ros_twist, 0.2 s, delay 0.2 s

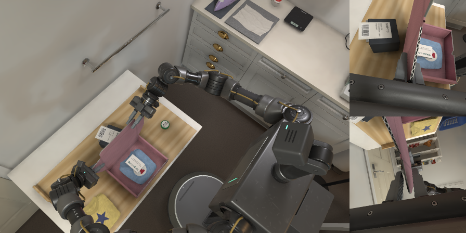R 606 104 1131, -1 87 -50, -100 -1 0, 19. L 605 316 1026, 0 -79 -61, -100 0 1, 5. Base. Camera 285 370 2136, 18 -39 -91, -78 -62 11

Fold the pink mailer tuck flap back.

right_twist: {linear: {x: -0.016, y: 0.003, z: -0.007}, angular: {x: 0.00, y: -0.82, z: 0.01}}
right_gripper: {position: 0.007}
left_twist: {linear: {x: 0.001, y: -0.002, z: -0.003}, angular: {x: 0.00, y: 0.00, z: 0.00}}
left_gripper: {position: 0.007}
cmd_vel: {linear: {x: 0.000, y: 0.000}, angular: {z: 0.00}}
